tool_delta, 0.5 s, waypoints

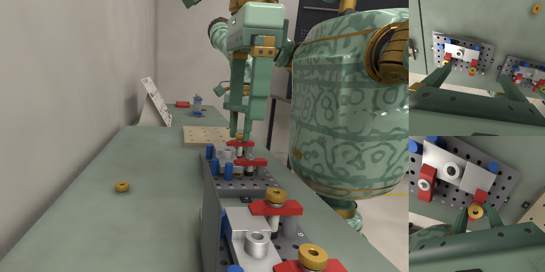R 117 188 744, 0 100 0, -68 0 74, 40. L 60 45 368, 0 100 1, -9 -1 100, 110. Base. Camera 269, 1 25 97, 100 -6 0

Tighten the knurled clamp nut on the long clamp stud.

R500500499500500373500 L500500500500500500500 B500500500
